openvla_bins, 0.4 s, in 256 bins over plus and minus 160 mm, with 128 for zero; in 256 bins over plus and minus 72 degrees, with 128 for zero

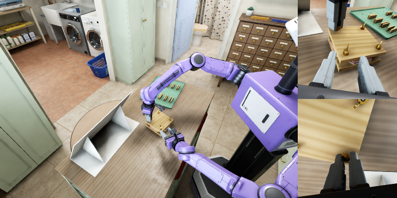R 3 126 1040, 2 74 67, -31 64 -70, 12. L 99 193 946, -37 -29 88, 91 -27 30, 40. Base. Camera 868, -1 -74 -67

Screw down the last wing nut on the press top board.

128 128 128 129 191 185 0 128 128 128 128 128 128 108 128 128 128
